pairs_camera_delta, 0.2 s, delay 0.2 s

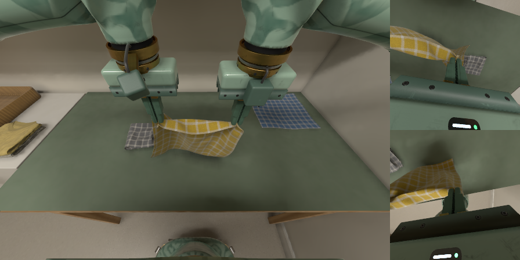R 97 -26 299, 0 61 79, 100 0 0, 2. L -86 -31 301, 1 62 78, -100 1 1, 2. Base. Head 0 50. Camera 1254, 0 -64 -77

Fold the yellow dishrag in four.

R: position x=+9 y=-12 z=-35 rotation rx=+1.9 ry=+0.1 rz=+0.2 grip=+3 | L: position x=+4 y=-11 z=-34 rotation rx=+2.3 ry=-0.1 rz=+0.5 grip=-2 | base forward=+0 left=+0 turn_left=+0.0
